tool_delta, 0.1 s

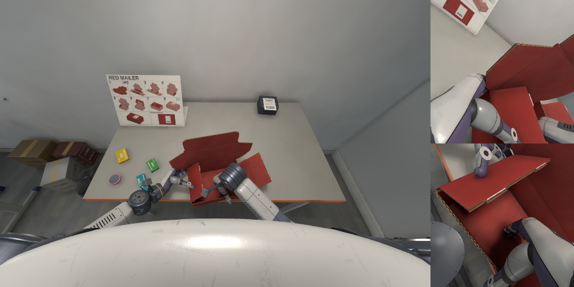R 36 676 183, 20 91 -35, -45 41 79, 96, tips 15 -11 123, 21 104 125, 4 103 126, -13 107 121, -28 104 103. L -106 621 247, 96 25 13, 19 -22 -96, 96, tips 16 16 120, 21 -106 124, 4 -105 125, -12 -106 122, -28 -105 102. Base. Head 0 56. Camera 1496, 0 83 56, 100 0 0

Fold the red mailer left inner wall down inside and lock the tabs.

R499502505502500500500t501505501i500502500m500520496r500500500l500502500 L491500513514502508500t499500500i500501501m500499500r500502500l500499500 B500500500 E500500
